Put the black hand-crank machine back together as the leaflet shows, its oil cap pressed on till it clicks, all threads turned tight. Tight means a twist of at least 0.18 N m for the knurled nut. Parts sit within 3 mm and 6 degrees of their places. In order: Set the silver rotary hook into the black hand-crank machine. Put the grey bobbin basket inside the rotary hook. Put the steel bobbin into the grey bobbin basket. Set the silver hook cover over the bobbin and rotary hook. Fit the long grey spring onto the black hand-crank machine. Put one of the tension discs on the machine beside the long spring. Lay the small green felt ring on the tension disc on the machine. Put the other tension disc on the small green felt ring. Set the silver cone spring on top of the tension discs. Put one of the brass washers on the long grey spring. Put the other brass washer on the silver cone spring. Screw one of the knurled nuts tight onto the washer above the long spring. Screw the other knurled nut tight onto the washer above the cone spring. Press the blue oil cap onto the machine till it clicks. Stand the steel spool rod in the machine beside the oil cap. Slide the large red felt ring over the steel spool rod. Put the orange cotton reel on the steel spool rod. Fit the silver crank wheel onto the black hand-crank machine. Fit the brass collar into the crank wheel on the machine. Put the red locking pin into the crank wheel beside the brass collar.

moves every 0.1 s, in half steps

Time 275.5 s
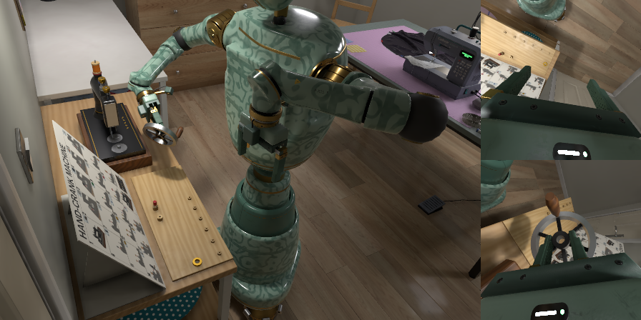C539 R445695518548548426514413453032e451649620 L517645421500600500564500423110e585590397

B488450500
B488451500
B488452500
B489453500
B489455500
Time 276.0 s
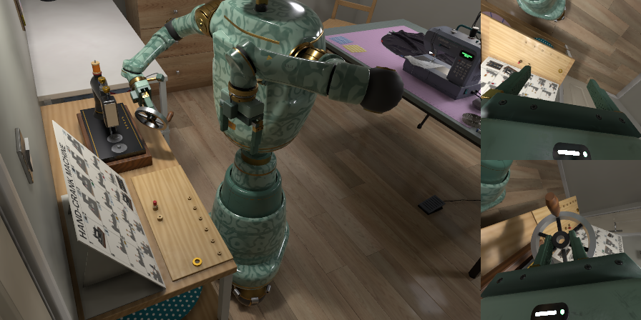C539 R433695542548548426515413453032e439649644 L506645446500600500564500423110e574590421

B490458500
B490461500
B492466500
B493470500
B494475500
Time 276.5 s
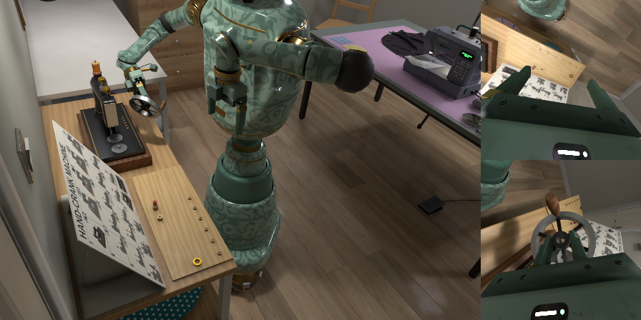C539 R424695560548548426515413453032e430649662 L497645464500600500564500423110e565590440

B495480500
B497486500
B498492500
hold
hold
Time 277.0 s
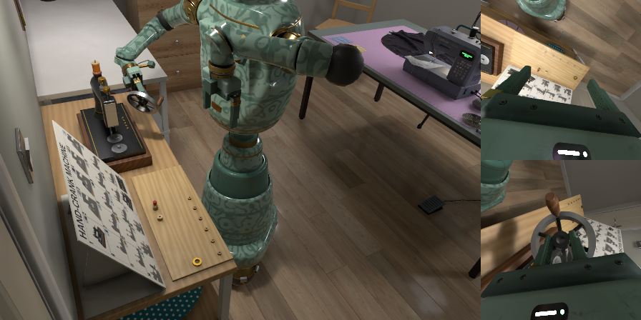C539 R421695567548548426514413453032e427649669 L494645470500600500564500423110e562590446

R499494504498498502500
R496492512497494506500
R493488523494486513500
R490486533491482519500
R487488537491478523500
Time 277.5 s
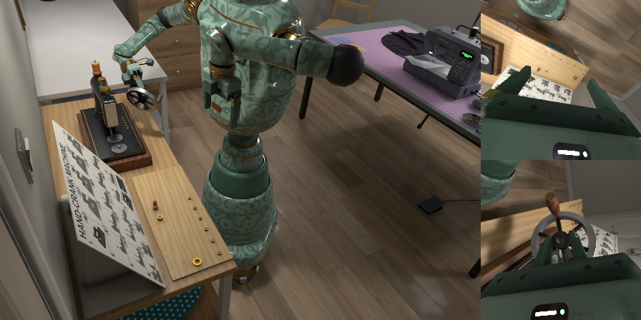C539 R419693571550549429526413458032e427647670 L494645470500600500564500423110e562590446

R484490540491476525500
R482494542490476527500
R480500544490478527500
R480502546490476527500
R478504545492476527500
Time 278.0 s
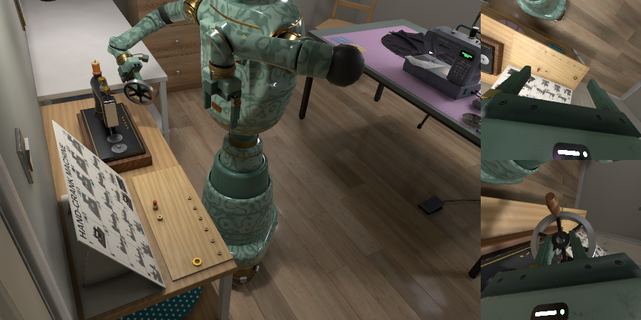C539 R414693582552556435554420474032e429643673 L494645470500600500564500423110e562590446

R475508547492478527500
R473508549492478527500
R471510553492476527500
R468510554494476527500
R466510556494476527500
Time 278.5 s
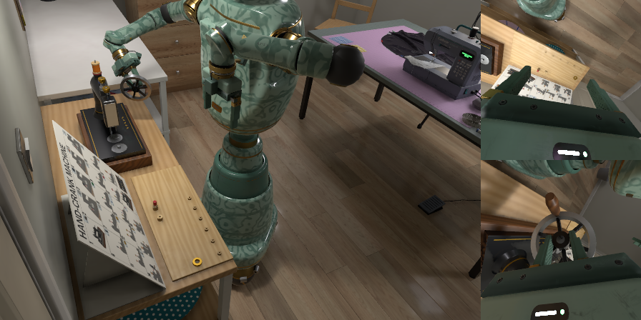C539 R407696595550565443576435493032e431643674 L494645470500600500564500423110e562590446

R464508558492478529500
R462506557492478527500
R458504557492478527500
R454500554490478527500
R455496552488478527500
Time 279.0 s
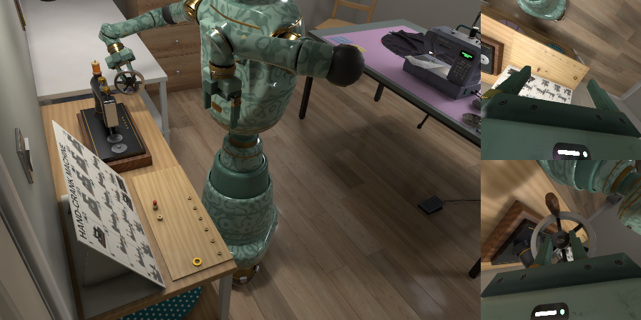C539 R397698609545572447588455513032e433644675 L494645470500600500564500423110e562590446

R451490546486478528500
R450486540484480528500
R447480533482482526500
R446474525480482526500
R446466513476484525500
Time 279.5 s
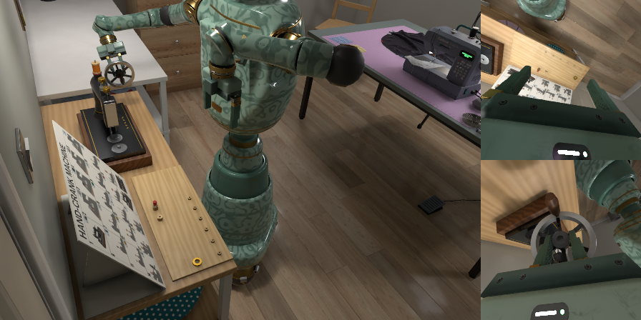C539 R382694620536574443591483537032e431646673 L494645470500600500564500423110e562590446

R445464503477486523500
R436468481484490516500
R428474464491494509500
R433478459
R449484463
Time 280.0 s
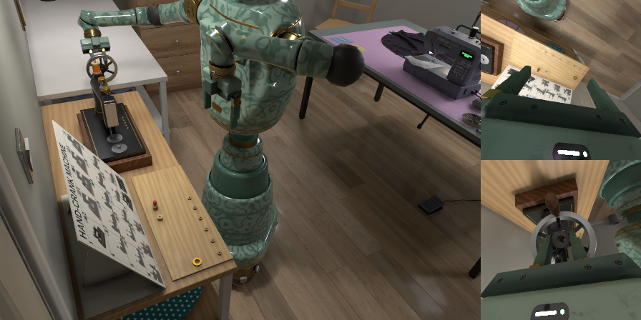C539 R365688614533570437589499546032e418643664 L494645470500600500564500423110e562590446

R470492472
R484496482
R493496491
R497494496
hold
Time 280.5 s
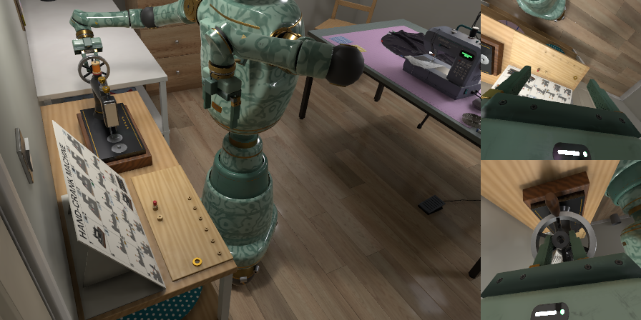C539 R360687610532571437589500545032e413644658 L494645470500600500564500423110e562590446

R500496500
hold
hold
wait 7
R504494501
hold
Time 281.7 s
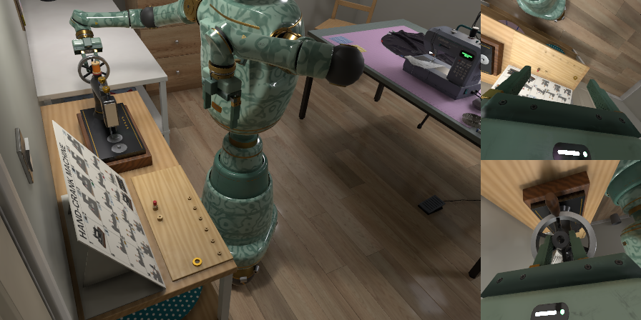C539 R360687610532571437589500545032e413644658 L494645470500600500564500423110e562590446

hold
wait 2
R503498496
R503498494500500500500
R505498493
R505498491500498500500
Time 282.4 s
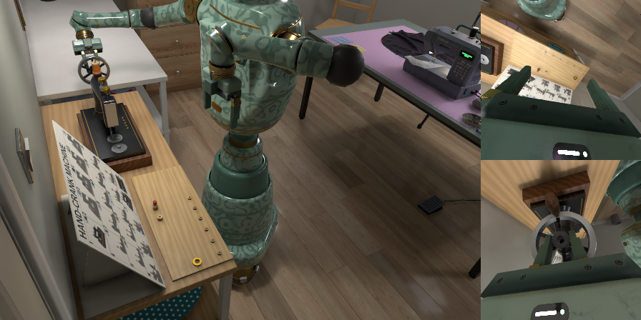C539 R361688609532571437589499545032e414645659 L494645470500600500564500423110e562590446

R505498491
R505498491500500500500
R505496491
R507496491500500500500
R507496491
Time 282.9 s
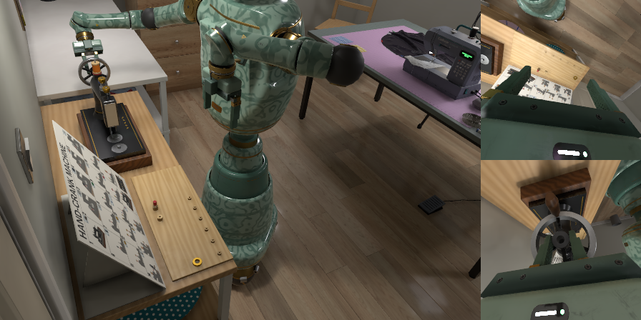C539 R361688606532572438589499545032e414645659 L494645470500600500564500423110e562590446

R510496487
R510496483
R502494498498500500500
R502496500
hold
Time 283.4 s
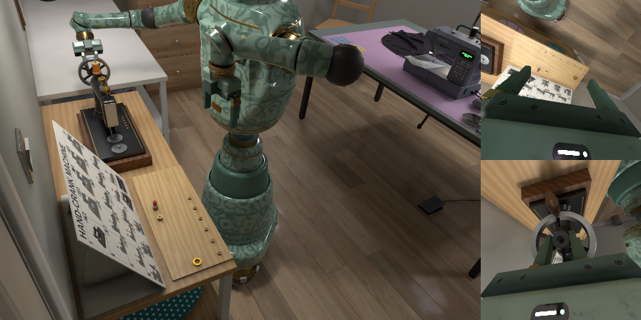C539 R361688606531572439589499545032e414645659 L494645470500600500564500423110e562590446

hold
hold
hold
R502496502498498500500
R499494510
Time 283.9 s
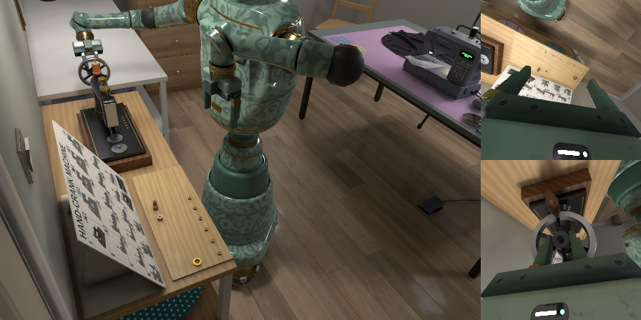C539 R361688606532572438589500546032e414645659 L494645470500600500564500423110e562590446

R496492514
R496490516
R498490512
R501492508
R501494504
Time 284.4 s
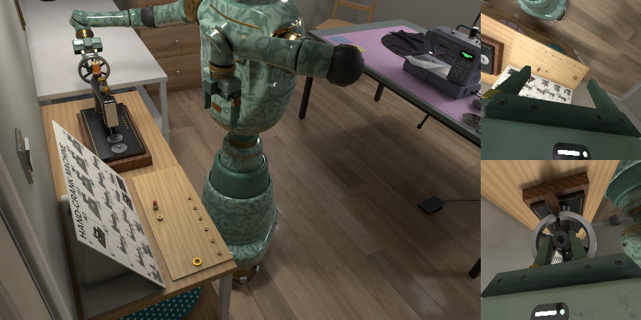C539 R361687609532572438589500546032e414644659 L494645470500600500564500423110e562590446

hold
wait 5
R502496498
R503498496
R503500492500500498500
R501502490
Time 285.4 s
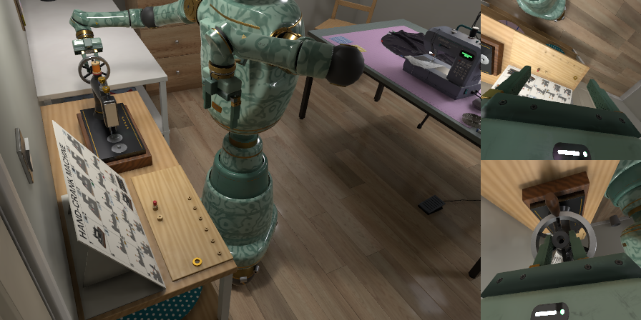C539 R361687609532572439589499546032e413644659 L494645470500600500564500423110e562590446

R501500490498500498500
R503500492
R505498493
R507496491
R507494491
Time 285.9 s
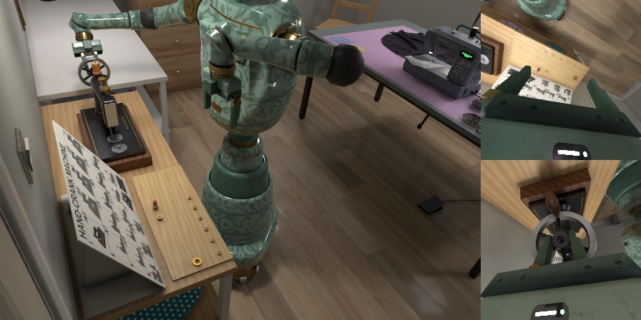C539 R361688606533571438589498546032e413645658 L494645470500600500564500423110e562590446

R505494491
R508494489
R508494489
R508494489
R508494489
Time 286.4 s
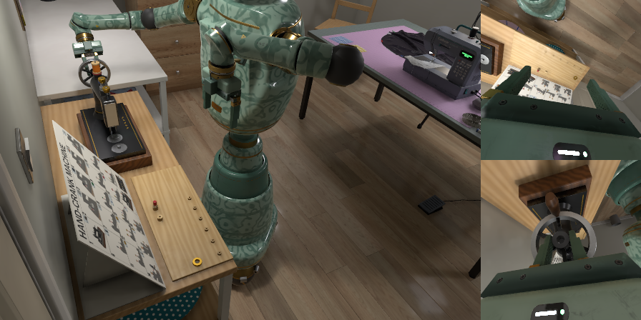C539 R362689604533572439589498546032e414646658 L494645470500600500564500423110e562590446

R510494485
R502494498500500500500
R501494504498500500500
R499494506498500500500
hold
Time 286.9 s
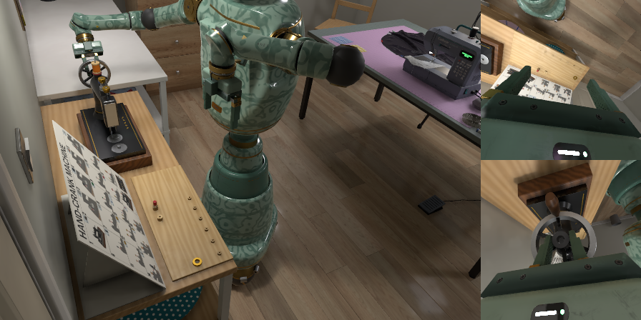C539 R363689603533572438589499546032e414646658 L494645470500600500564500423110e562590446

hold
hold
hold
R502494500
R504494499
R507494495
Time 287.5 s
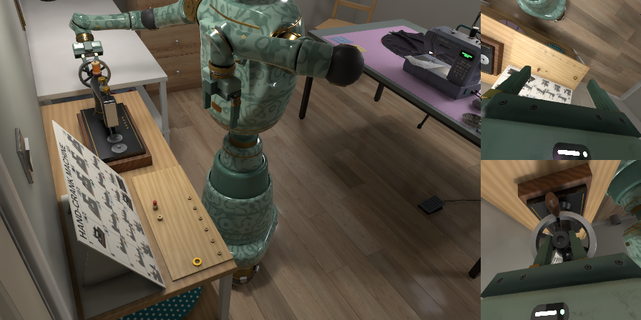C539 R363689603533572439589498546032e414646658 L494645470500600500564500423110e562590446

R507494491
R508494489498498500500
R508494489
R507494491
R507494491
